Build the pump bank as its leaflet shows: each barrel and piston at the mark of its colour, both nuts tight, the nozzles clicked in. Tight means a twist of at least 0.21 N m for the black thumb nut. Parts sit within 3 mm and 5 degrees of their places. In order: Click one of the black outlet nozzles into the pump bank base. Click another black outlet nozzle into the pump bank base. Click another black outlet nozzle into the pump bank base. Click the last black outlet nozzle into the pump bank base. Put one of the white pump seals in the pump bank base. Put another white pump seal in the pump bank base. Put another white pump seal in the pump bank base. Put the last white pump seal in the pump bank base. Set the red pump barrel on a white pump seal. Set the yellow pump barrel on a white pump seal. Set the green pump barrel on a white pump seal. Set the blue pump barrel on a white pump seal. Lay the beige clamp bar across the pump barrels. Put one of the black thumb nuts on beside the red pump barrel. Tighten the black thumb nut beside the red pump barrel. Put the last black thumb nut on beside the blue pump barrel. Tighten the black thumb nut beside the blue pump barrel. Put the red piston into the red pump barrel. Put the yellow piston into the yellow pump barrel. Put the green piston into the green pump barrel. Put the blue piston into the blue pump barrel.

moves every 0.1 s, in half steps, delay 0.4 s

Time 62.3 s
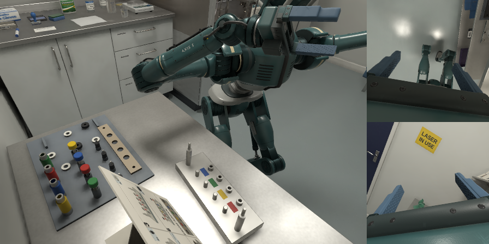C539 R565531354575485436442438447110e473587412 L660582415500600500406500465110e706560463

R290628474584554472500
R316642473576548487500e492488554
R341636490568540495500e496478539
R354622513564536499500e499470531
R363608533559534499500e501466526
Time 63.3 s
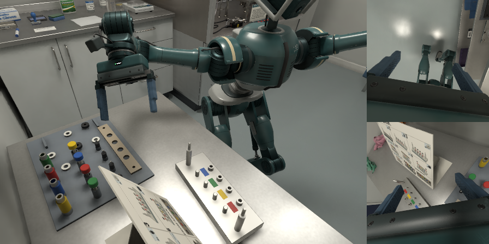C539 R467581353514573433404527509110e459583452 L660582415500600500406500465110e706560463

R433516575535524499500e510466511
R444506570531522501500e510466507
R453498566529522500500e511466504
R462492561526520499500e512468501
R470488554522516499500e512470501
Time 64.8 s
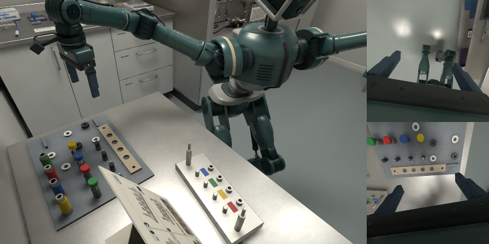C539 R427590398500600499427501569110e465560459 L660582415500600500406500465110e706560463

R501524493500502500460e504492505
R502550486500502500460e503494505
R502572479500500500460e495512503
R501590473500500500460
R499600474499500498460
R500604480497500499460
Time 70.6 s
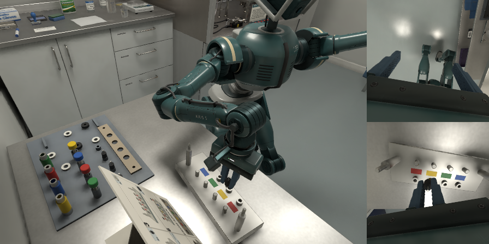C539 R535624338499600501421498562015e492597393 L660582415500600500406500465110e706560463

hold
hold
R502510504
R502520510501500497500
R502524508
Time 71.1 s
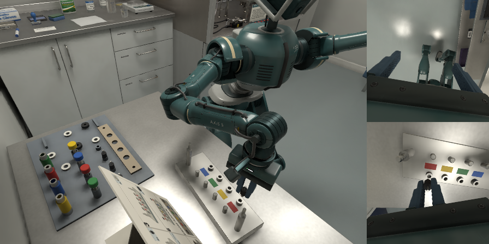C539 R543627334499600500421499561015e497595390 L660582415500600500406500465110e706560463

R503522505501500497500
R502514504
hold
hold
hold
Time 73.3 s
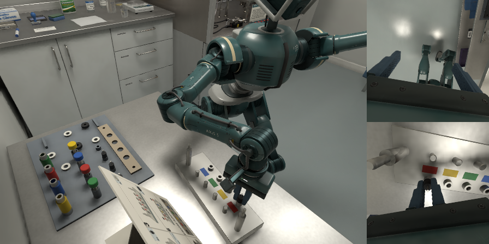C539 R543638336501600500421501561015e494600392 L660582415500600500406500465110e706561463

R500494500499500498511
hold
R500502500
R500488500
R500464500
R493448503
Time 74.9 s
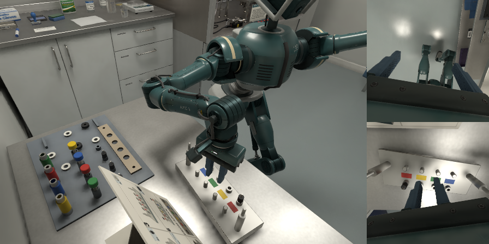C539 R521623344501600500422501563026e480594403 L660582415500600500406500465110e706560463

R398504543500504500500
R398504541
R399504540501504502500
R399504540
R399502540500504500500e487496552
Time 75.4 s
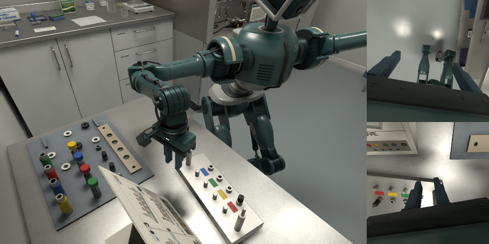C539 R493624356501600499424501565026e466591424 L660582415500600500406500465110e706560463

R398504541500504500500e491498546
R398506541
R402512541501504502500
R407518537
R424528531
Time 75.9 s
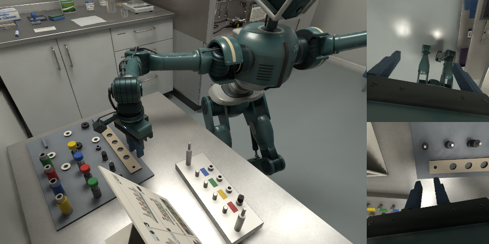C539 R465625367501600499426501568026e460587441 L660582415500600500406500465110e706560463

R452536520
R476530509
R492514502
R498504501
hold
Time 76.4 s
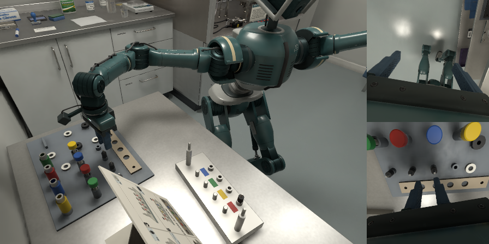C539 R439630377501600499428501569026e459585450 L660582415500600500406500465110e707560463

hold
R504508500
R504518500
R502534499
R502546499
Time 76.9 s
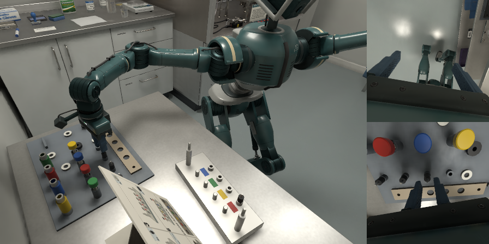C539 R436634379500600499428501569026e459585451 L660582415500600500406500465110e706560463

R500536500
R501520502
R501508502
R500504500
hold
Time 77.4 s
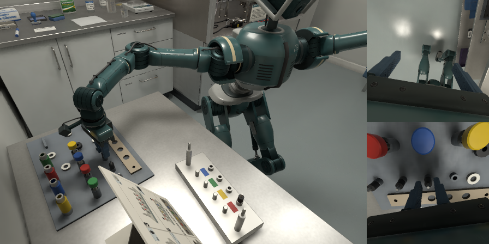C539 R437642379500600499428500569026e459585451 L660582415500600500406500465110e706560463

hold
R500498500500502500474
hold
R500500500
hold
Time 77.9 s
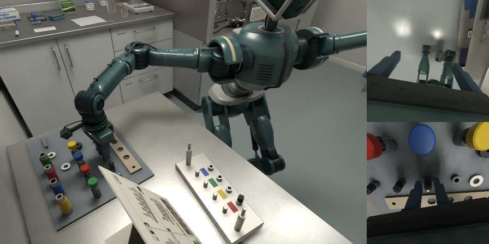C539 R437644379500600499428500569026e459585451 L660582415500600500406500465110e706560463

R500496500
R502478499
R507456497
R531446490500498500500
R556450483
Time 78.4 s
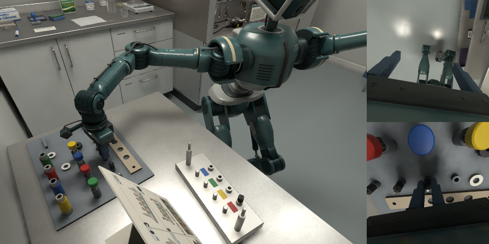C539 R437644379500600499429500570015e459585451 L660582415500600500406500465110e706560463

R579462475500498500500
R593474468500496500500
R599486467e503510468
R602494468501496497500e504514465
R601498466e507512457
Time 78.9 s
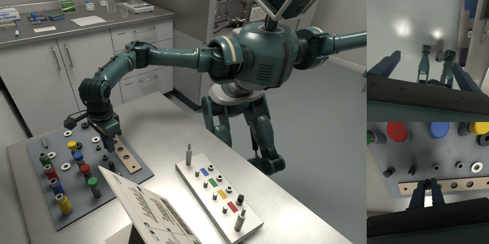C539 R445632376499600499428500569015e459585451 L660582415500600500406500465110e706560463

R601500466500496500500e509512452
R601500466500496500500
R599500467499496498500
R599502467499496498500
R601500466500496500500
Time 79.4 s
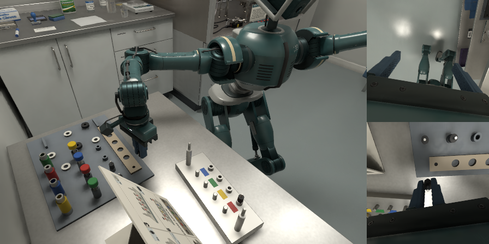C539 R473629367500600500426500567015e460587442 L660582415500600500406500465110e706560463

R601500466500496500500
R601500466500496500500
R599500467
R599500467499498498500
R598502468499496498500
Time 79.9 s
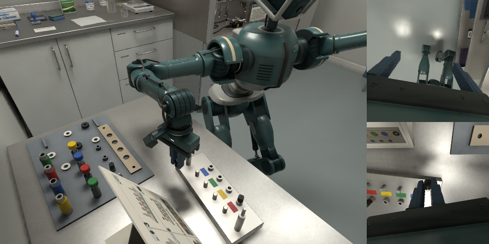C539 R502629358500600500423500564015e465591425 L660582415500600500406500465110e706560463

R590506470e556506439
R569516477500498500500e542506458
R544522486e525506477
R522516494
hold
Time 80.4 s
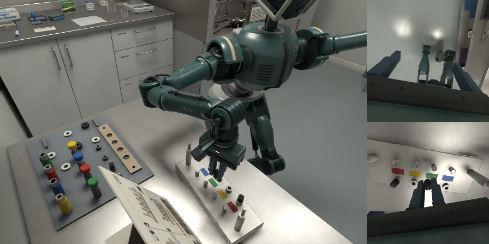C539 R529629349500600500421500562015e479595405 L660582415500600500406500465110e706560463

hold
hold
R497506499
R497514497
R497516499
R500516500
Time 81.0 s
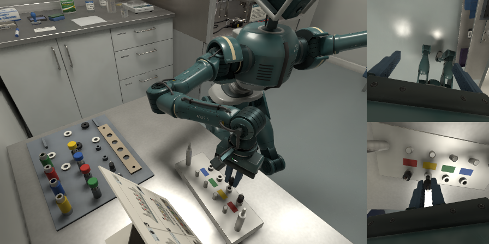C539 R538633346500600500421500561015e485596398 L660582415500600500406500465110e706560463

R500520500
R500524500
R500526500
R500526500
R498522501
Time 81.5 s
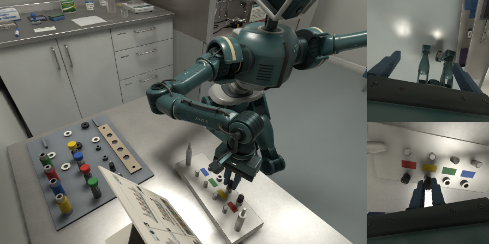C539 R537636346500600500421500561015e485597399 L660582415500600500406500465110e706560463

R498518501
R500508500
R500498500
R500496500
hold
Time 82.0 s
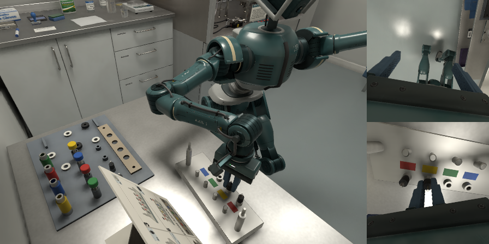C539 R537638346501600499421501561015e484598399 L660582415500600499406500465110e706560463

hold
hold
R500496500500500500515
R500496500500500500511
hold
hold
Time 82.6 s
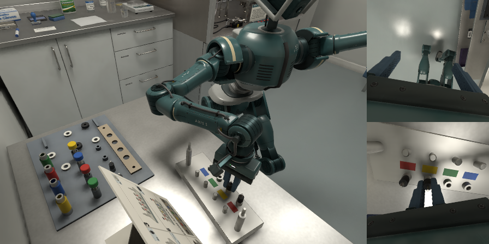C539 R537638346500600500421500561015e485598399 L660582415500600500406500465110e706560463

R500498500
R500478500
R498458501
R490448502
R476448505
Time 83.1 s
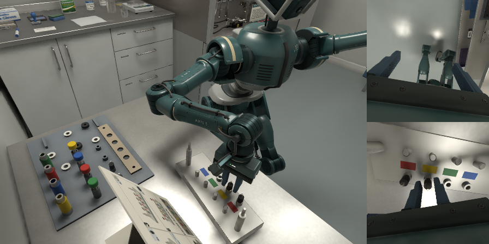C539 R537637346500600500421501561026e485598399 L660582415500600500406500465110e706560463

R446460512500502500500
R418476518
R404488522500504500500
R401498524
R401502524500504500500
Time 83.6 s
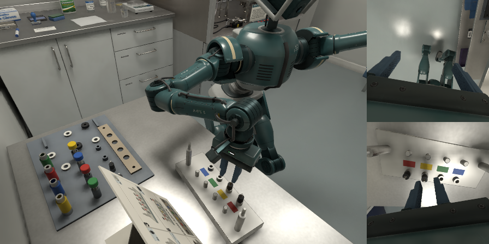C539 R533626347500600500421501561026e484595399 L660582415500600500406500465110e706560463

R401504524500504500500
R403504523501504502500
R402504521501504502500
R400504522500504500500
R401504524500504500500
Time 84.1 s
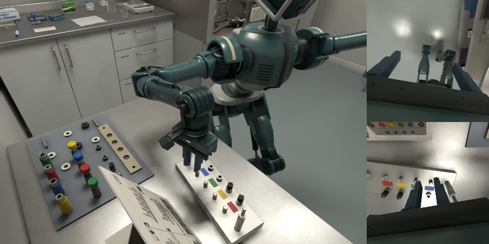C539 R506624353501600499423501564026e471592414 L660582415500600500406500465110e706560463

R401504524501504502500
R402504521501504502500
R402506521500504500500e489498534
R402508521498504501500e491502528
R406516521
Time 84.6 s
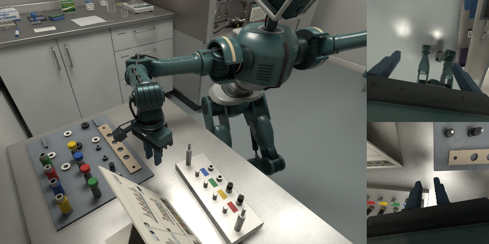C539 R479625359501600499426501567026e463589430 L660582415500600500406500465110e706560463

R418524518500502500500
R442532513
R468534508501502502500
R486522504
hold
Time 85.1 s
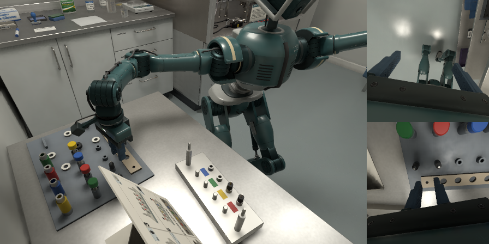C539 R452628365500600499428501569026e461588439 L660582415500600500406500465110e706560463

R500500500
hold
hold
R502508499
R503518501
R501534502
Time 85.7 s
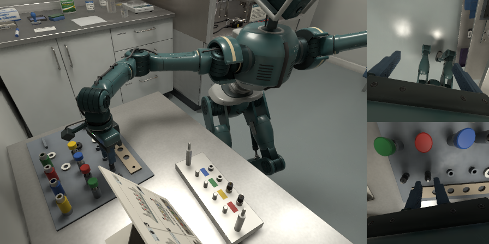C539 R445634367500600499428500570026e460587441 L660582415500600500406500465110e706560463

R500546500
R500538500
R500522500
R500508500
R500502500
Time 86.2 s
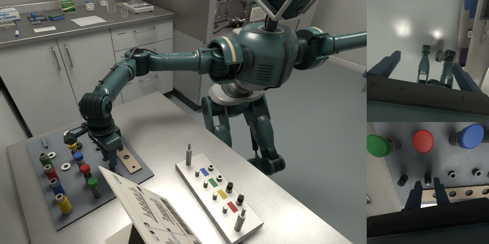C539 R446639367500600499428500570026e460587441 L660582415500600500406500465110e706560463

hold
hold
R500500500500500500474
hold
hold
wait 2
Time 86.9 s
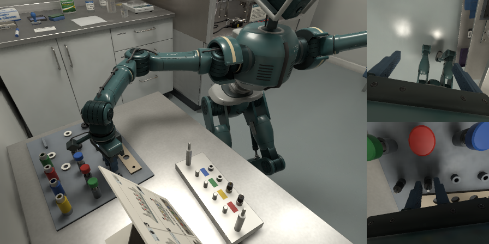C539 R446644367500600499428500570026e460587441 L660582415500600500406500465110e706560463

hold
R502488499
R502468499
R519456498
R544454495500498500500
R566462491
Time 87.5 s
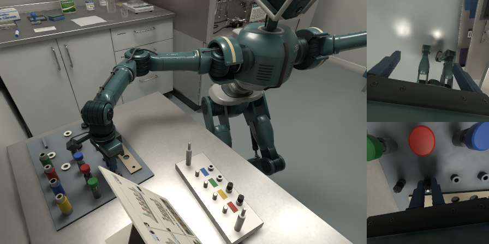C539 R446644367500600499428500570015e460587441 L660582415500600500406500465110e706560463

R584472490500498500500
R593480488500496500500
R600486487501496497500
R600492487501496497500
R598492488500496500500
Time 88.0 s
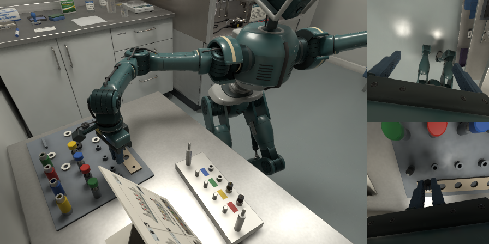C539 R455633366499600499428500569015e460587441 L660582415500600500406500465110e706560463

R598492488500496500500
R598492488501494497500
R597492486
R597490486500496500500
R600492487500496500500
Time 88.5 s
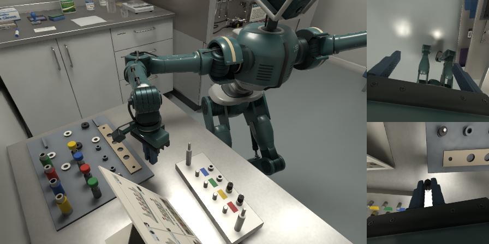C539 R482629362499600499425500567015e462588434 L660582415500600500406500465110e706560463

R600494487500496500500e533508438
R595500487500496500500e537506441
R589510487499496498500e537508446
R571522491e532510459
R546528494
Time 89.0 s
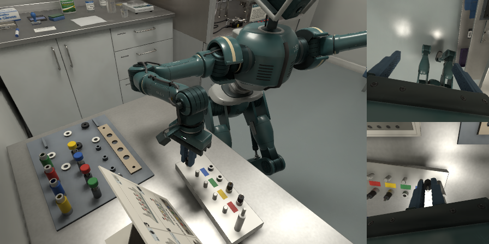C539 R509627359500600499423500563015e468592419 L660582415500600500406500465110e706560463

R522526496
hold
hold
hold
R501506502
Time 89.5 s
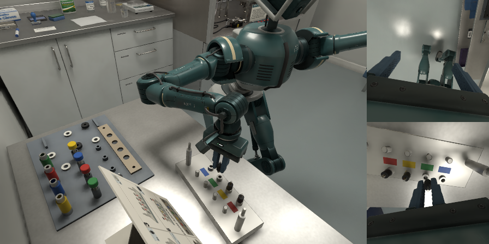C539 R530631356500600499421501561015e477594407 L660582415500600500406500465110e706560463

R501514502
R500516500
R500516500
R500518500
R500522500
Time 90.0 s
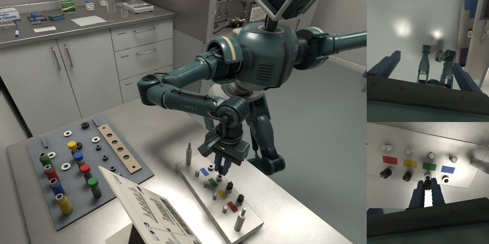C539 R531633356501600499421501561015e477595407 L660582415500600500406500465110e706560463

R500524500
R500524500
R501522502
R501514502
R501506502
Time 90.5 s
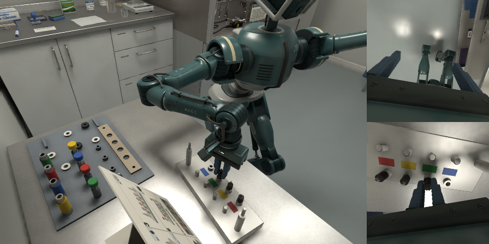C539 R531637356501600499421501561015e476596407 L660582415500600500406500465110e706560463

R501496502
R501494502
hold
hold
hold
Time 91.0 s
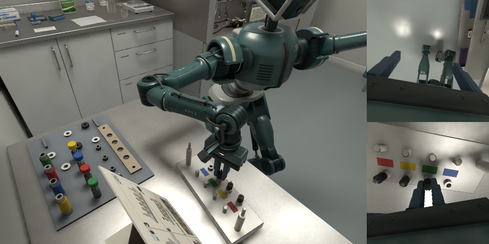C539 R531638356501600499421501561015e476596407 L660582415500600500406500465110e706560463

R501494502500500500514
R501494502500500500511
hold
hold
R499496498
R500474500
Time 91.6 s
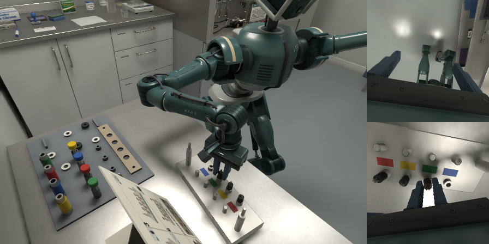C539 R531637356501600499421501561025e476596407 L660582415500600500406500465110e706560463

R497454499
R487448500
R469450499
R436462499501502502500
R409478498501504502500
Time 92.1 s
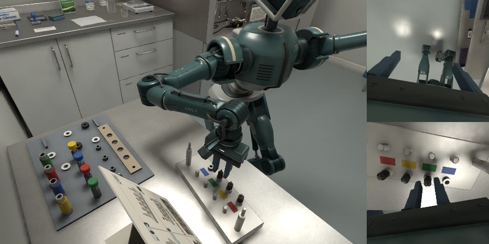C539 R531633356501600499421501561026e477595407 L660582415500600500406500465110e706560463

R396492500500504500500
R394502499500504500500
R394504499500506500500
R394504499500506500500
R392506499500506500500
